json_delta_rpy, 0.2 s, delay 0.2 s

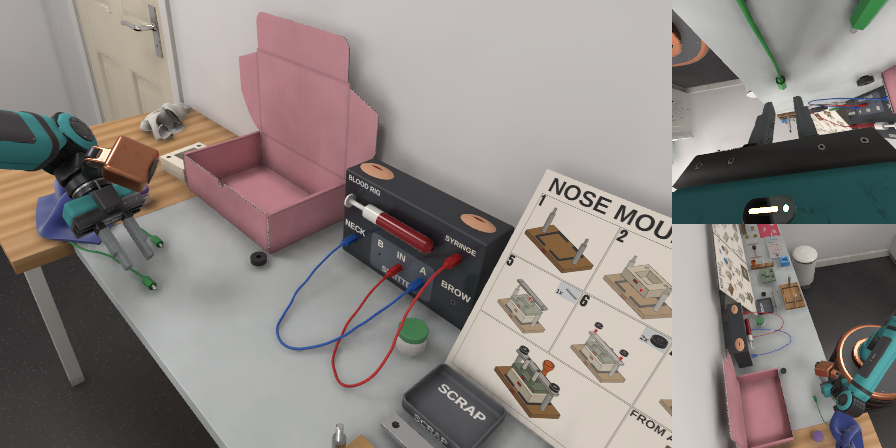R 452 331 52, 32 -70 -63, 91 42 0, 27. Camera 470 -371 554, 36 75 -56, 91 -42 3

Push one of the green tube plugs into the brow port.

{"arm": {"position": {"x": 2.3, "y": -5.1, "z": -12.3}, "rotation": {"roll": 0.1, "pitch": 0.2, "yaw": -0.3}}}
